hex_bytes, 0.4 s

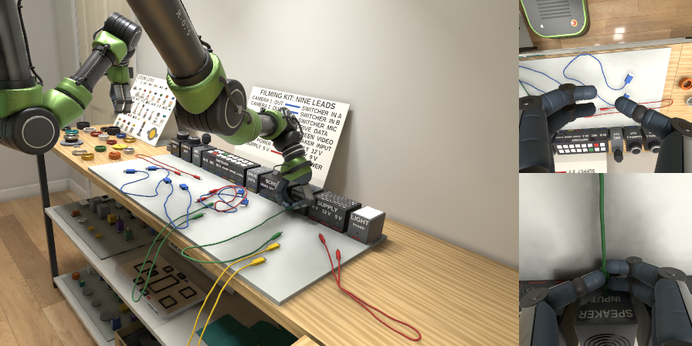R 122 418 925, 1 100 0, -74 0 68, 0, tips 0 -9 126, 12 9 130, -12 9 130. L -393 217 1072, 0 100 0, -56 0 83, 20, tips 0 19 130, 12 -18 131, -12 -18 131. Base. Camera 447, 2 33 95, 100 -7 0

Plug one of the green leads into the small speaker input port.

7BB7FF7F2800800800FFF800800800800800800800800800800803802800800800D5F800800800800800800800800800800800800
